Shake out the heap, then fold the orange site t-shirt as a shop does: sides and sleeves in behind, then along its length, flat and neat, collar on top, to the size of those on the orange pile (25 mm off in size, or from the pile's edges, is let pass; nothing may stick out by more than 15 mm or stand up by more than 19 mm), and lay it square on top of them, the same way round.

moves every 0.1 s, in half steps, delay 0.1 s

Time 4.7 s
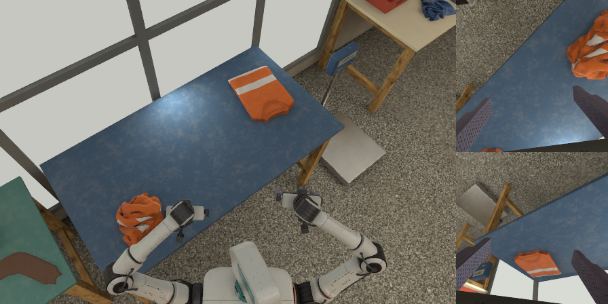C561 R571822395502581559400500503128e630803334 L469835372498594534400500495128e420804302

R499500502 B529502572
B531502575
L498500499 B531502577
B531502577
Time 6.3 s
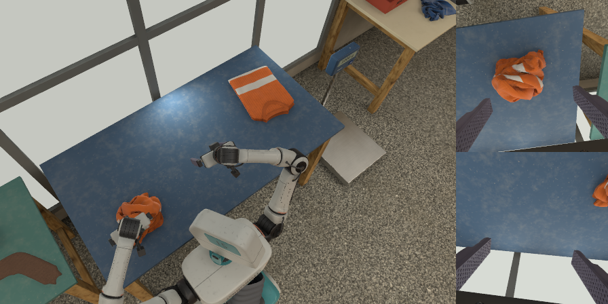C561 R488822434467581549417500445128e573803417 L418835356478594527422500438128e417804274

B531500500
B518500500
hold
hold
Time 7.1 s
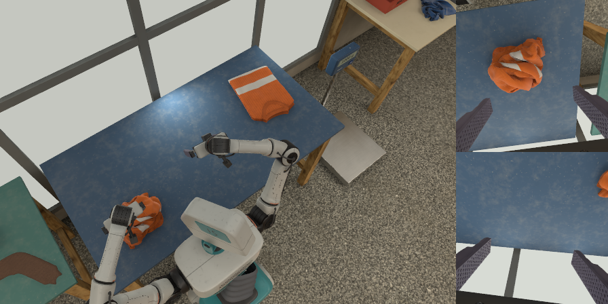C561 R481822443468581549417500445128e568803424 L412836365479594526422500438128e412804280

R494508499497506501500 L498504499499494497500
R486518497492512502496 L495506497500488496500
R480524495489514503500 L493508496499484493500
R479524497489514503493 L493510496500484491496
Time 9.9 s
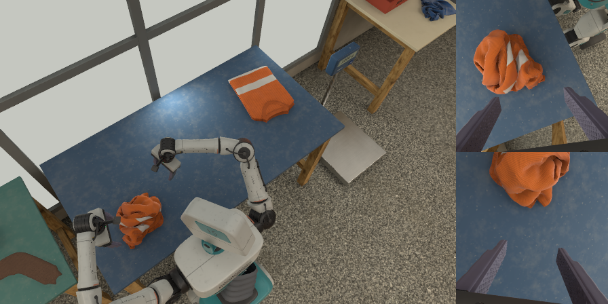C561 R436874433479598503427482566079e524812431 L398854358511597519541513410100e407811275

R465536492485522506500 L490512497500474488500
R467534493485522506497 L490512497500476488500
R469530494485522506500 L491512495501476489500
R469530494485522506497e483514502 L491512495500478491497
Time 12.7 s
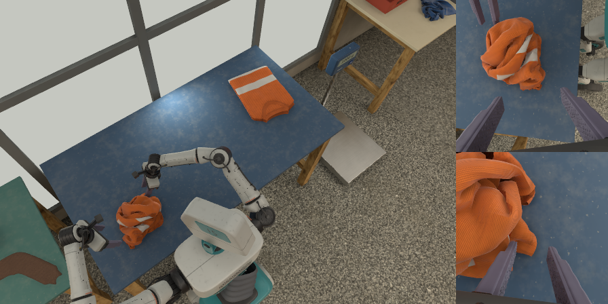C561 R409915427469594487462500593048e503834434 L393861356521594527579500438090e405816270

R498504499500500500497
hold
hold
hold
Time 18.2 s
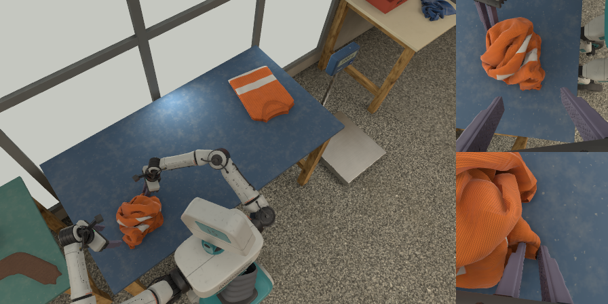C561 R409922426468594486462501593021e502837435 L393861356521594527579500438090e405816270

R499508502503500499496
hold
R502506501500500500494
hold
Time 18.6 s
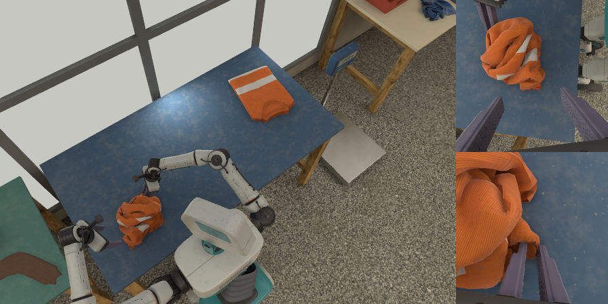C561 R409922426468594487462500593011e502837434 L393861356521594527579500438090e405816270

R499508502500500500496
hold
hold
R502506501
hold
hold
R501508503
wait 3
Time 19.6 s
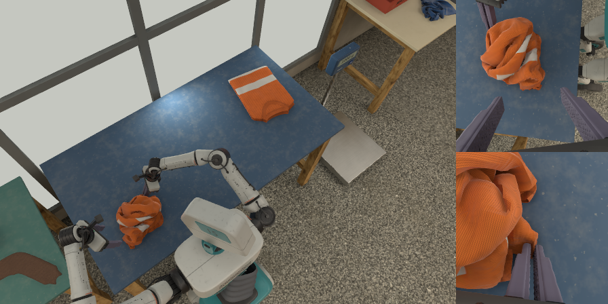C561 R409922426468594486462501593006e502837435 L393861356521594527579500438090e405816270

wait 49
R501506503
R500500504
R500492509
R497482510500500500495
R499474511
R499472511
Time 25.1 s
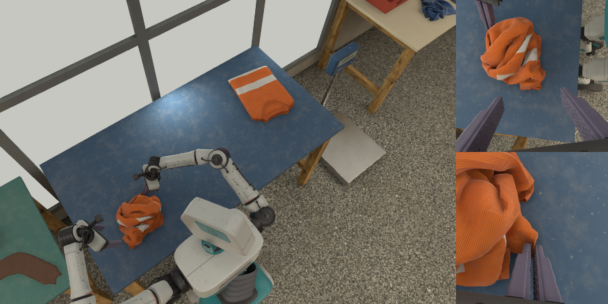C561 R408919428468594486462501593005e503836435 L393861356521594527579500438090e405816270

R498472512
R498474512
R498476512
R497478510
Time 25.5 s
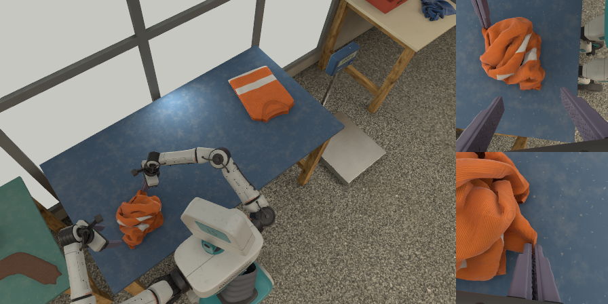C561 R408913431468594487462501593003e503835434 L393861356521594527579500438090e405816270

R499482506
R500490504
hold
hold
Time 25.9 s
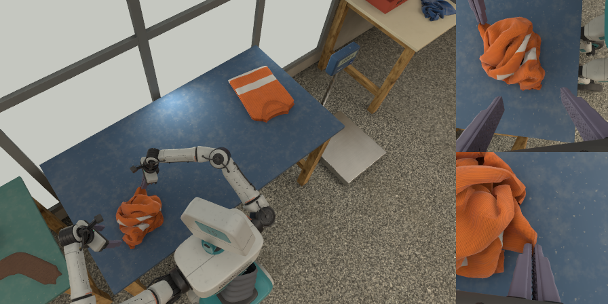C561 R408910432468594487462501593003e503834434 L393861356521594527579500438090e405816270

hold
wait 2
R498496503
R496492507
R497490510
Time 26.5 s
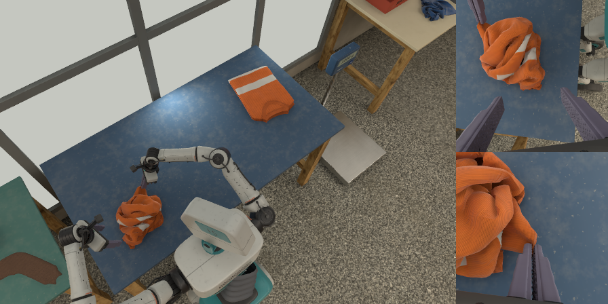C561 R407909433468594487462501593003e503835434 L393861356521594527579500438090e405816270

R499488511
R499486513
R500484516
R500482516
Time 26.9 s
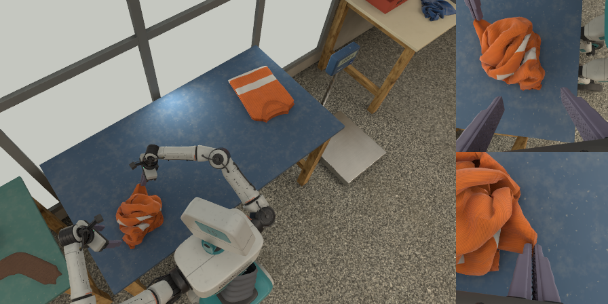C561 R407906435468594487462501593003e503835434 L393861356521594527579500438090e405816270

R502482517
R505480519503502499500
R507478520
R509476521500500500500
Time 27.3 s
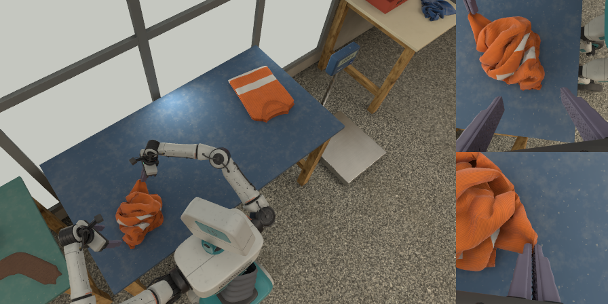C561 R408902440469594488463500593003e503834434 L393861356521594527579500438090e405816270

R511476522
R512474523
R512472523
R516470525
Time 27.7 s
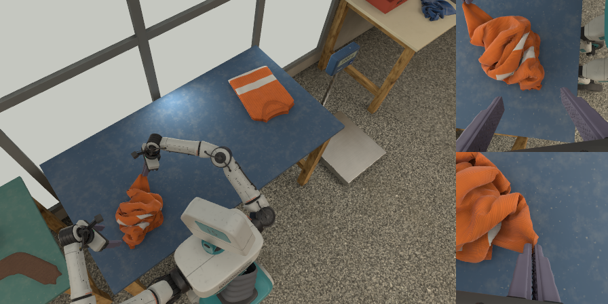C561 R411896445468594487463500593003e505833435 L393861356521594527579500438090e405816270

R516470525
R518470526
R519470524
R520468525502504501500
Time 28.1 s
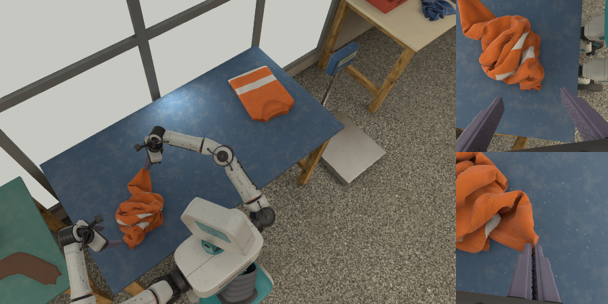C561 R415889450468594487463500593003e507831436 L393861356521594527579500438090e405816270

R522466526501506503500
R526466528499506502500
R529464530499506502500e528480504
R533464530498506503500
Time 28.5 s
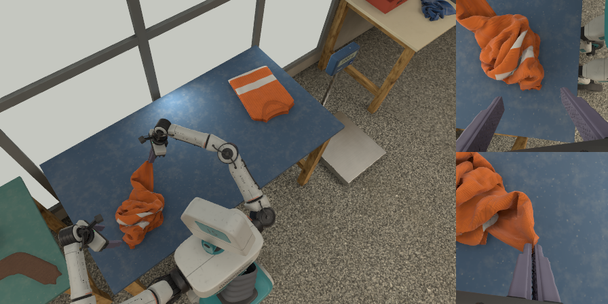C561 R420881456466593489467499595003e513827437 L393861356521594527579500438090e405816270

R536462529498506503500
R538464530499506502500
R540462531499506502500
R541464532499504502500
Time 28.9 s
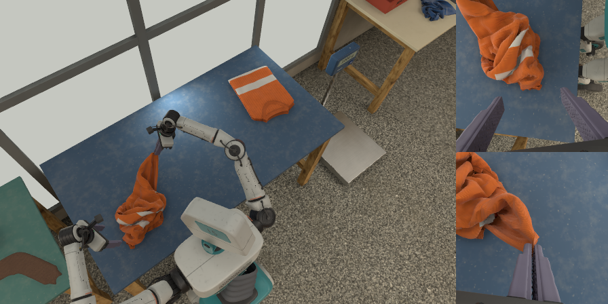C561 R429873463463592490472500596003e521824440 L393861356521594527579500438090e405816270

R541464532499504502500
R542464531499506502500
R542466531499506502500
R542466528499506502500
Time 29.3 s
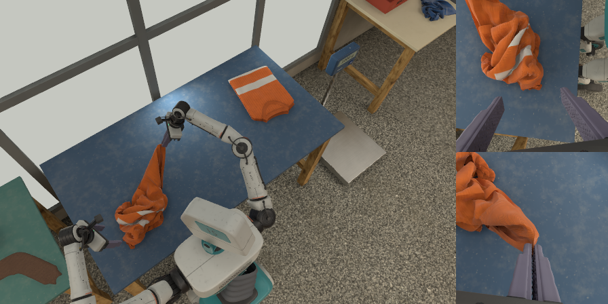C561 R438865470461592490475500597003e528822441 L393861356521594527579500438090e405816270

R540468527
R536470525499504502500
R535472524
R532474520501504503500
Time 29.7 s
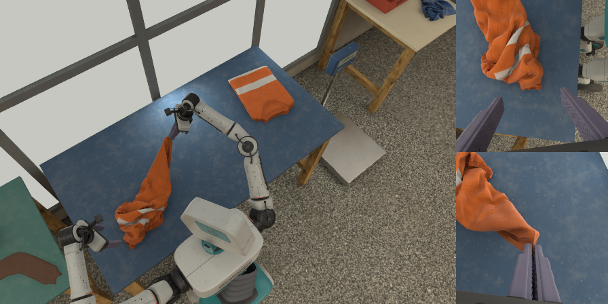C561 R446859475460591491478500598003e533821442 L393861356521594527579500438090e405816270

R527480517
R516488512500502500500
hold
hold
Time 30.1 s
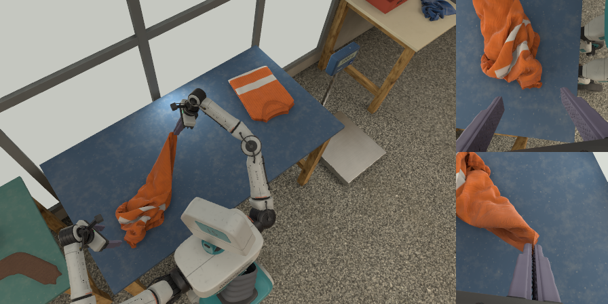C561 R450856478459591492480500598003e535820442 L393861356521594527579500438090e405816270

hold
hold
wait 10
R500496500e500492496 L500498500
R500488500e500484496 L500490500e500490500
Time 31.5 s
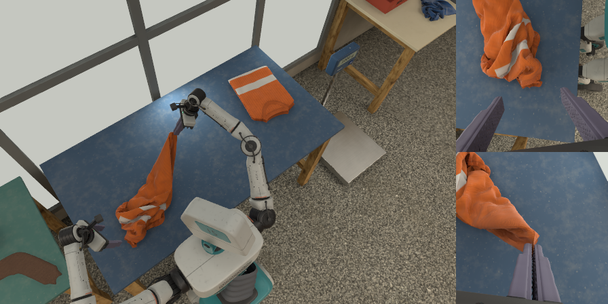C561 R450856478459591492480500598003e535820442 L393861356521594527579500438090e405816270

R500478500e501476498 L500478500e500478500
R500468500e502466501 L500466500e500466500
R500458500e500458500 L500458500e500458500
R500450500e497456498 L500450500e502454501
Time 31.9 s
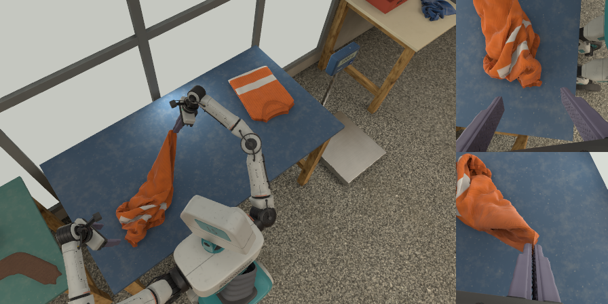C561 R450848478459591492480500598003e535812441 L393854356521594527579500438090e405809270

R500448500e495456497 L500448500e503454504
R500452500e497456498 L500452500e502456501
R500456500e500458500 L500456500e500458500
R500458500e502458501 L500458500e500458500
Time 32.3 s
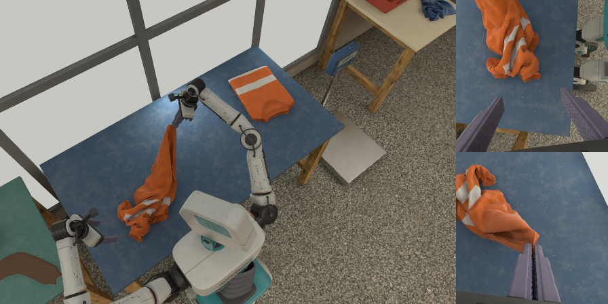C561 R450837478459591492480500598003e534803441 L393843356521594527579500438090e406799270

R500458500e502458501 L500460500e500458500
R500458500e500458500 L500460500e500458500
R500462500e502458501 L500460500e500460500
R500460500e502458501 L500460500e500460500
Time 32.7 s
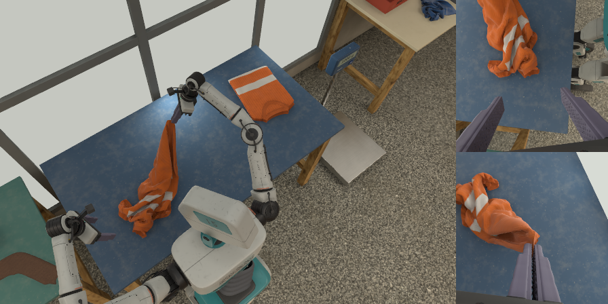C561 R450829478459591492480500598003e534794441 L393834356521594527579500438090e406790270

R502456501e500458500 L500458500e500458500
R500456500e500458500 L500458500e500460500
R500458500e500458500 L500458500e500460500
R500460500e500460500 L500460500e500460500
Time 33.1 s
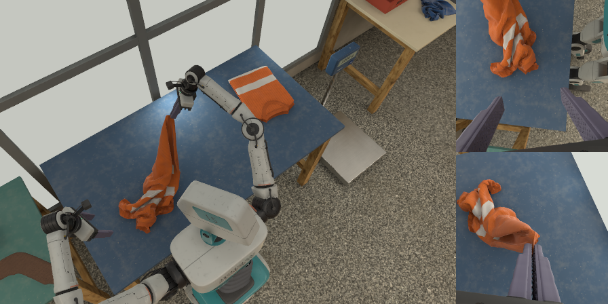C561 R450819478459591492480500598003e534784441 L393824356521594527579500438090e405780270

R500462500e502460501 L500462500e500460500
R500460500e502460501 L500460500e500460500
R500462500e502460501 L500464500e498462499
R500470500e505462503 L500472500e497464496
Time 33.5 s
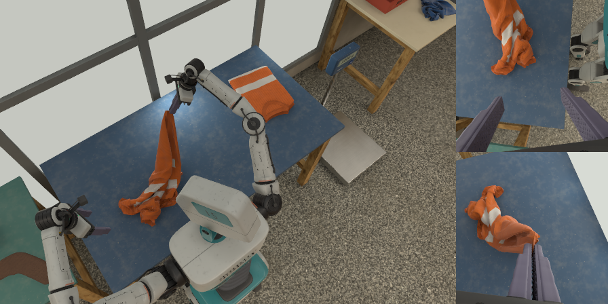C561 R450811478459591492480500598003e534775441 L393816356521594527579500438090e405772270

R500482500e507472504 L500482500e497474496
hold
hold
hold
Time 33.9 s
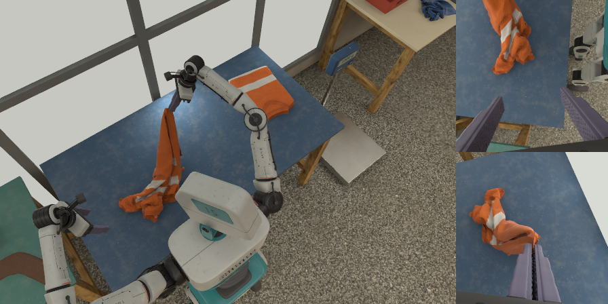C561 R450809478459591492480500598003e535772442 L393814356521594527579500438090e405769270

R500496500
hold
hold
hold
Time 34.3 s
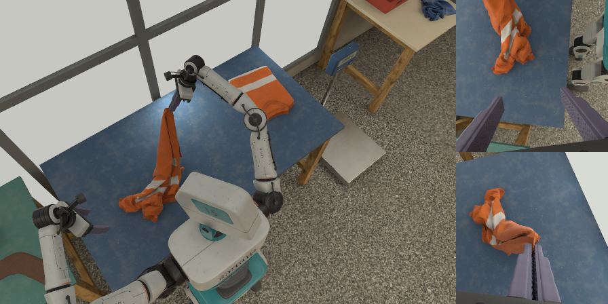C561 R450808478459591492480500598003e535772441 L393813356521594527579500438090e405768270

R495484497499502506500
R492470493499504513500
R491460491500506516500
R491456491499508518500
